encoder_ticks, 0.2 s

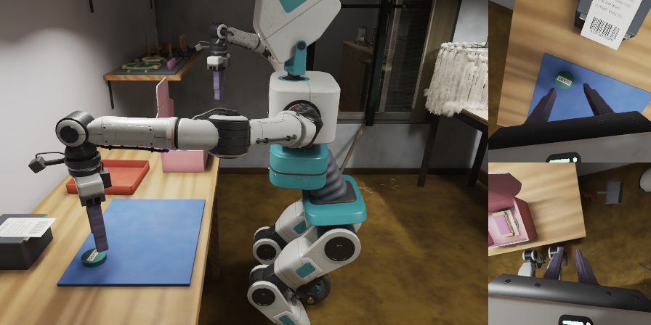R joints 141 62 -111 110 -60 105 -118, 363 -307 990, 0 0 -100, -25 -97 0, 30. L joints 113 58 -115 56 -77 93 -150, 512 536 861, -1 -1 -100, 56 -83 0, 70. Torso joints 217. Base. Camera 119 1189 1351, 8 -91 -40, -100 -9 0
3649,2759,786,3305,1362,3245,705,30,3333,2712,741,2689,1172,3106,342,70,217,0,0,2048

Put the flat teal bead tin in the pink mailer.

3648,2758,786,3304,1362,3245,705,30,3309,2689,745,2612,1175,3098,301,70,217,0,0,2048
